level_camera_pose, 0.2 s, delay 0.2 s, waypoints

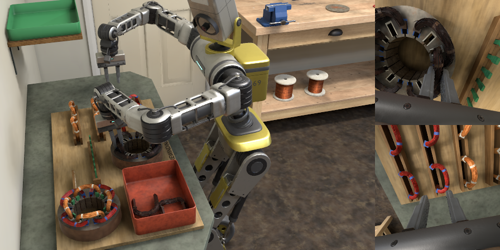R -317 855 1666, 0 100 0, -96 0 -27, 32. L -261 932 1328, 11 99 3, -96 11 -27, 12. Base. Camera 1028, -1 54 84, 100 1 0
R421714667500600500404500473032 L435733582511599503404511473012 B500500500

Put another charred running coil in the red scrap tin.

R421714667500600500404500472032 L435726582511599504404512473000
